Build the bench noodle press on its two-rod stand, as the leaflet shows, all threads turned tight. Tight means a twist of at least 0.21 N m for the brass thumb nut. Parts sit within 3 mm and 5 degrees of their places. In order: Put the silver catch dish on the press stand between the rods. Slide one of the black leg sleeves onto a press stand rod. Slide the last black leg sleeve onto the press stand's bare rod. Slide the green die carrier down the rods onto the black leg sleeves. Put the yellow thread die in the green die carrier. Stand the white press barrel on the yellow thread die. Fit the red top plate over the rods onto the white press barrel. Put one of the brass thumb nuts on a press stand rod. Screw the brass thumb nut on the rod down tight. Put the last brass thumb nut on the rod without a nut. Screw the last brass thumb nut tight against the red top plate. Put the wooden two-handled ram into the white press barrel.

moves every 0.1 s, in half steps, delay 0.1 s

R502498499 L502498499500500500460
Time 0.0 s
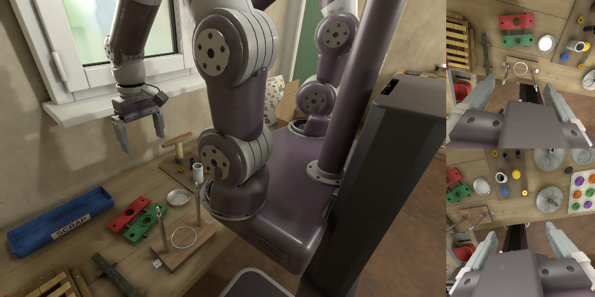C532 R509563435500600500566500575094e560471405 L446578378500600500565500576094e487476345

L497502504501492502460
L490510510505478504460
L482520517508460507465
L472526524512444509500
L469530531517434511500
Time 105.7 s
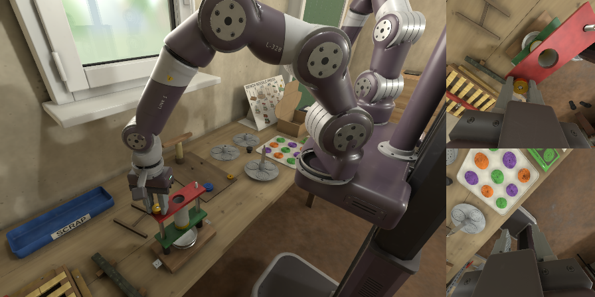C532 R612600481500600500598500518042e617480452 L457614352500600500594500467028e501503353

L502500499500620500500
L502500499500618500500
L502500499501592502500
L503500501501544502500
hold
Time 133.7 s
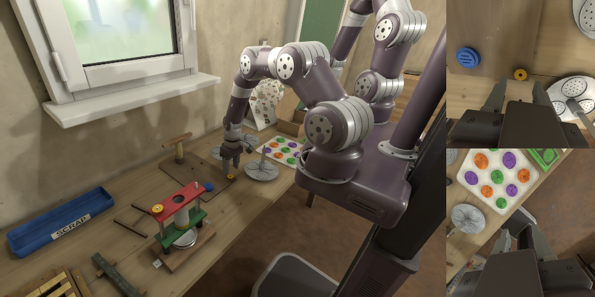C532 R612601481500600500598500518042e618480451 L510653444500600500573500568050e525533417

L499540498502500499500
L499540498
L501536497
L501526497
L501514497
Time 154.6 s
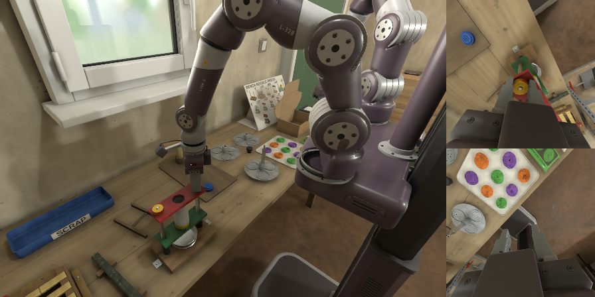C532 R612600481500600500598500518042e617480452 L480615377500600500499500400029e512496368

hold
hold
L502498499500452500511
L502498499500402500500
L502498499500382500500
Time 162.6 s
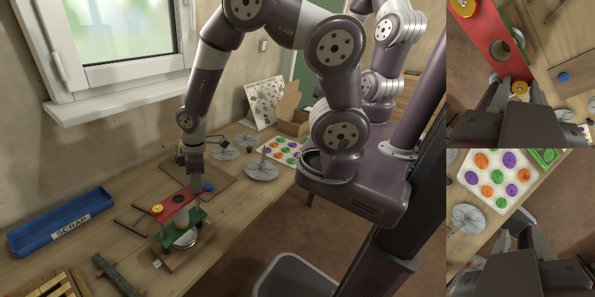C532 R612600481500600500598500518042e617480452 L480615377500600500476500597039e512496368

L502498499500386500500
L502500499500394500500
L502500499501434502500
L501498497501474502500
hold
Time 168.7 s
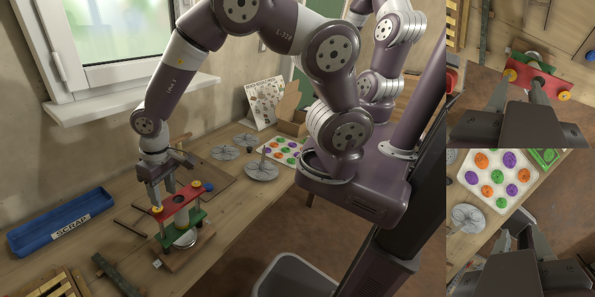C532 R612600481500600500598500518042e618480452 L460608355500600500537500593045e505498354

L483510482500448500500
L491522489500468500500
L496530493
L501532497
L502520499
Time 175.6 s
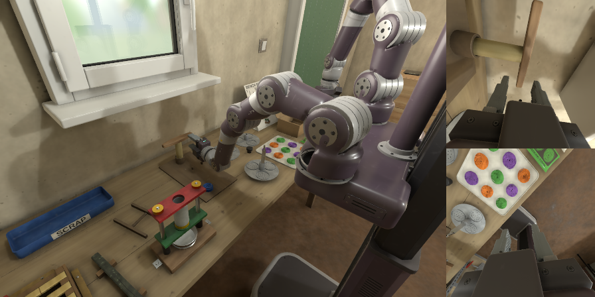C532 R612601481500600500598500518042e618480451 L462632477438500578500400500045e516570408

hold
hold
L498498497
hold
L500500496
hold
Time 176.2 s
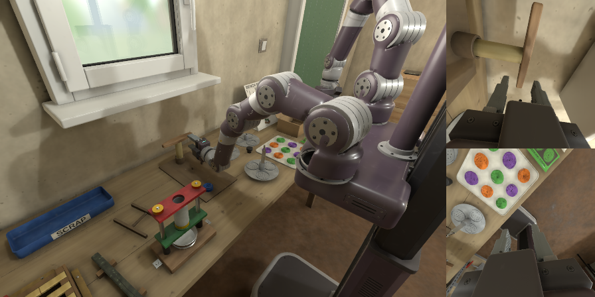C532 R612601481500600500598500518042e618481451 L462632476438500578500400500045e516570408

L501498497
hold
L495496503500496500500
L485496511500490500500
L475494517500484500500
L468492520500480500500
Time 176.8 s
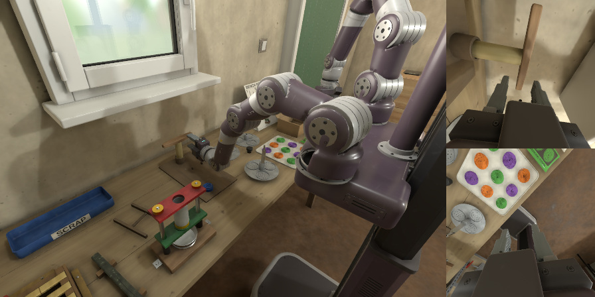C532 R612601481500600500598500518042e618481451 L459632478434500575500400500045e517571410

L469494522500482500500
L474496519500488500500
L479496516
L481496515
L485498511
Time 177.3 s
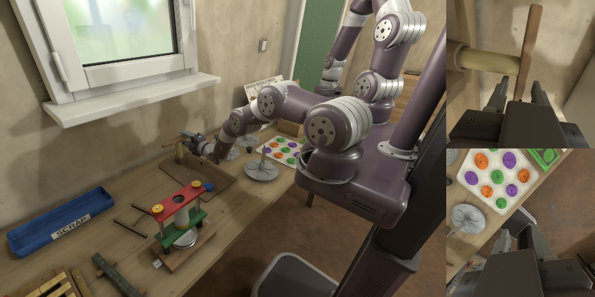C532 R612601481500600500598500518042e618481451 L452632483426500568501400500045e519575412

L493498504
hold
hold
hold
hold
L502498499500500500460
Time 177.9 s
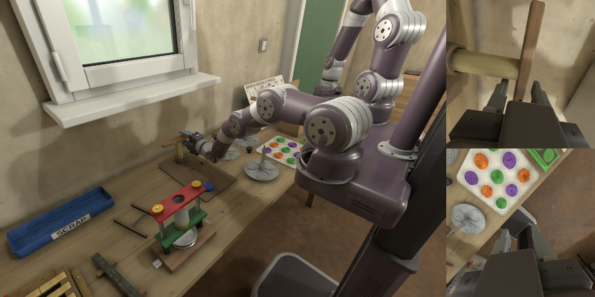C532 R612601481500600500598500518042e618481451 L450631485426500568500400500045e518577411

L502498499500500500460
L501498497500500500470
hold
L499494498
L501478497
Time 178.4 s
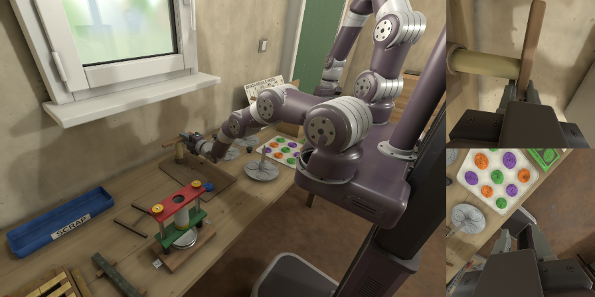C532 R612601481500600500598500518042e618481451 L450632485426500568500400500020e518577411

L501460497
L501444497
L502436495
L504434479
L507440459
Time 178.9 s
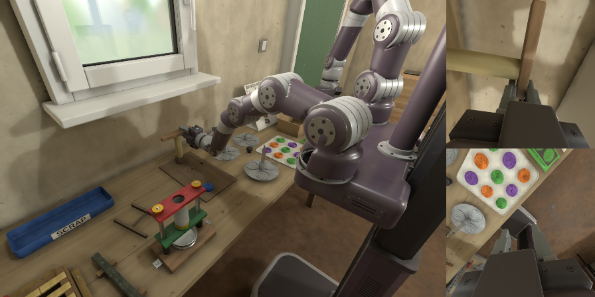C532 R612601481500600500598500518042e618481451 L451621485427500568500400500020e517565413

L510442437
L514444419
L515444409
L516444406
L516444406
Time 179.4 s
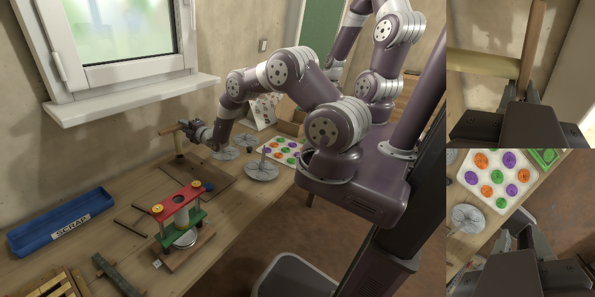C532 R612601481500600500598500518042e618481451 L455605465427501568500400501020e515539404

L515444409
L515444409
L517444408
L517446408
Re499500498 L516448406e493446442
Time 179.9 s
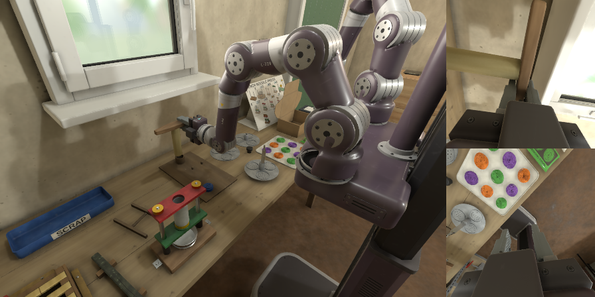C532 R612601481500600500598500518042e618481451 L459590441427501568500400501020e514522390

L516452403
L517458401
L517466396
L519474395
L519482395
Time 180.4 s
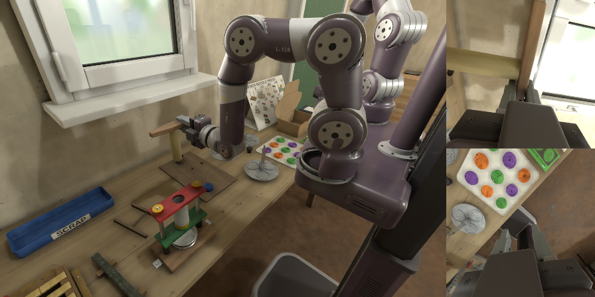C532 R612601481500600500598500518042e618481451 L464580415427501568500400500020e513511371

L520490394
L520496392
L520502392
L518504398
L517506405498500501500
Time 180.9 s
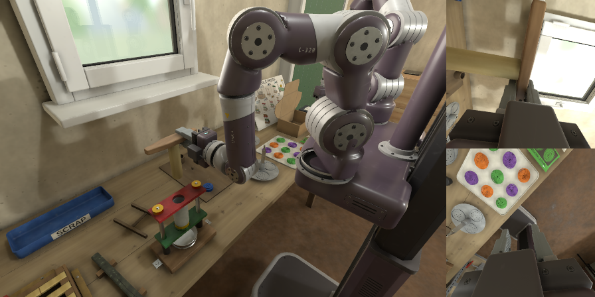C532 R612600481500600500598500518042e618481451 L469578390427500568500400500020e513510350

L513504426
L510504448
L505502472
hold
L502498499
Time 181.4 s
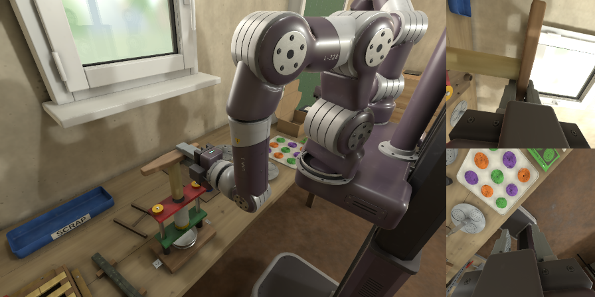C532 R612600481500600500598500518042e618481451 L472579373427500568500400500020e516511333

hold
hold
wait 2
L501498502
hold
hold
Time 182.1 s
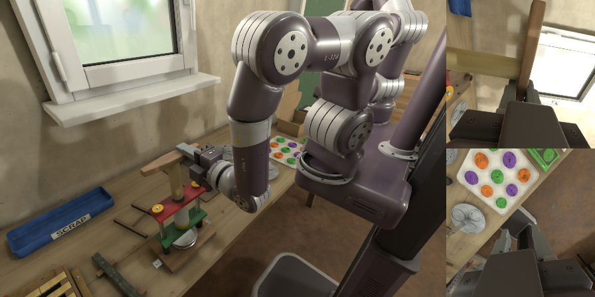C532 R612600481500600500598500518042e618481451 L472579373427500568500400500020e516511334

hold
L504504502501500502500
L504512507
L503516505
L501514502
L502512499
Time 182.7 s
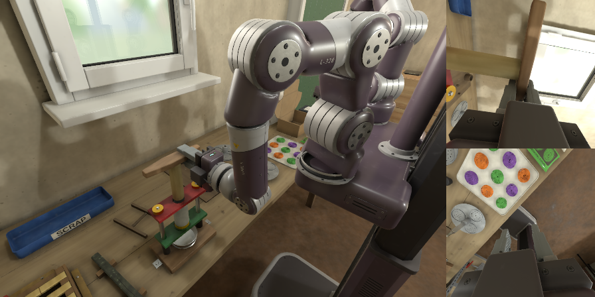C532 R612600481500600500598500518042e618481451 L472582374427499568501400499020e514514334

L502512499
hold
hold
hold
L503506501
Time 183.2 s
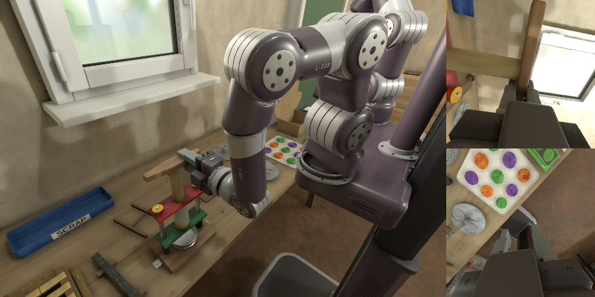C532 R612600481500600500598500518042e618481451 L472584374427499568501400500020e513516333

L503512501
L500514500
L500512500
hold
hold
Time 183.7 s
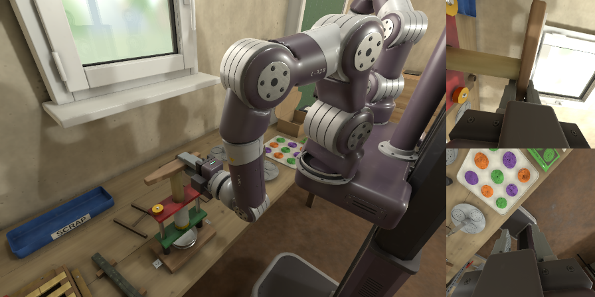C532 R612600481500600500598500518042e618481451 L472588374427499568501400500020e512520333

hold
L502514499
L500530500
L500540500
L502544499
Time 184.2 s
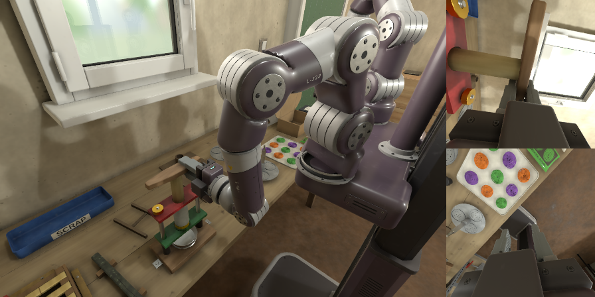C532 R612600481500600500598500518042e618481451 L472592374427499568501400499020e510523332

L502546499
L503544501
L503534501
L503524501
L502516499
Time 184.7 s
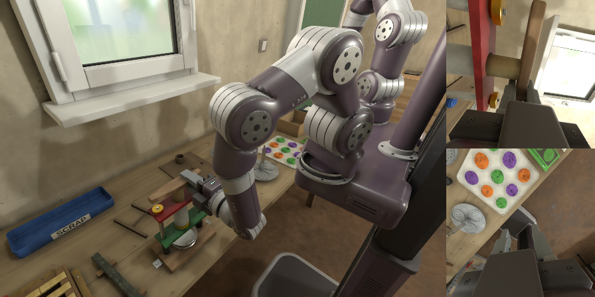C532 R612600481500600500598500518042e618481451 L472603374427499568501400499020e507535331

L502512499
L502506499
hold
hold
hold
L500502500500500500511
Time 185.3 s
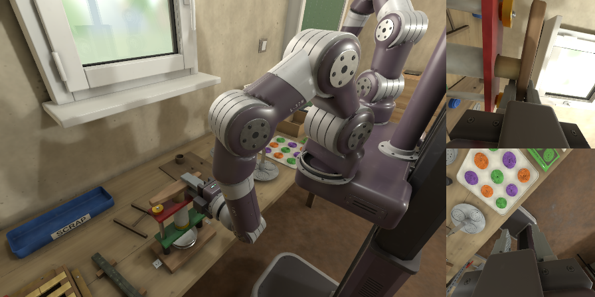C532 R612600481500600500598500518042e618481451 L472605374427499568501400500020e507538330

hold
L500500500
hold
hold
hold
L516496488
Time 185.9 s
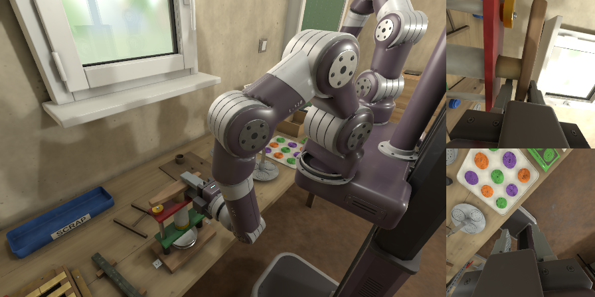C532 R612600481500600500598500518042e618481451 L472606374427499568501400500031e507538330

L529496474
L537496468
L538496465
L531486462
L523474459
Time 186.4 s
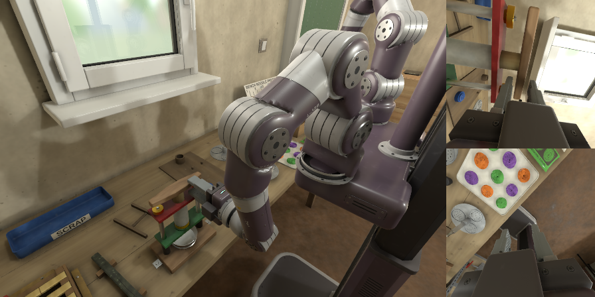C532 R612600481500600500598500518042e618481451 L480605367426499568501400499031e515537319

L510454457
L498434453
L494426453
L493428456e538428502
Re499500498 L494440462e531442506
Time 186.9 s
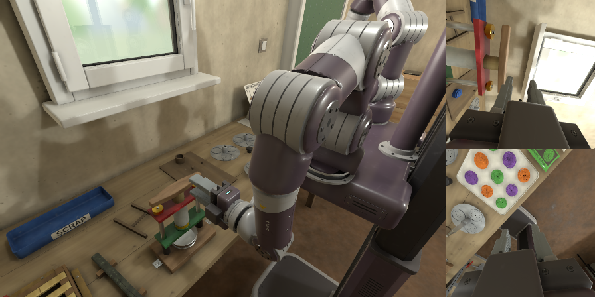C532 R612600481500600500598500518042e618481451 L481592356426499568501400500031e522524313

L497456474
L497476486
hold
L500498500500500500500
L500500500
